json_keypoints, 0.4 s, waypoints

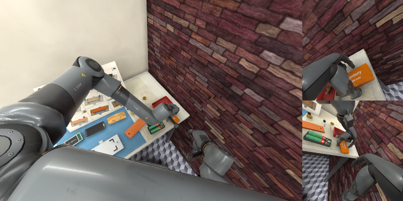R 319 -173 876, 1 0 -100, 99 15 1, 53, tips 16 -1 124, 28 93 125, 6 44 75, -13 40 67. L 470 -49 838, 2 0 -100, -87 49 -2, 41, tips 16 -7 123, 27 -85 125, 6 -44 75, -13 -40 67. Base. Head 12 56. Camera 118 15 1507, 55 12 -83, 21 -98 0
{"right": {"points": [318.1, -173.5, 996.2, 282.9, -178.4, 876.0, 354.8, -167.7, 876.4], "thumb": [16.5, -1.0, 123.6], "index": [27.8, 92.7, 125.2], "middle": [5.6, 43.6, 74.8], "ring": [-13.1, 40.2, 66.6]}, "left": {"points": [466.8, -49.5, 958.3, 443.2, -34.2, 837.8, 496.2, -63.8, 838.9], "thumb": [15.9, -7.3, 123.4], "index": [27.1, -85.4, 125.0], "middle": [5.6, -43.6, 75.3], "ring": [-13.1, -40.3, 67.1]}, "base": [0.0, 0.0, 0.000], "head": [0.210, 0.976]}

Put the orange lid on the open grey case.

{"right": {"points": [319.2, -173.3, 996.6, 284.0, -178.1, 876.3, 355.5, -167.0, 876.8], "thumb": [16.1, -0.7, 123.6], "index": [27.6, 93.0, 125.2], "middle": [5.6, 43.7, 74.1], "ring": [-13.3, 40.2, 66.7]}, "left": {"points": [465.3, -47.7, 956.0, 444.4, -33.9, 835.3, 493.3, -61.0, 836.7], "thumb": [16.9, -11.0, 123.4], "index": [27.1, -80.4, 125.0], "middle": [5.6, -43.7, 75.5], "ring": [-13.1, -40.4, 67.3]}, "base": [-0.2, 0.0, 0.000], "head": [0.209, 0.975]}
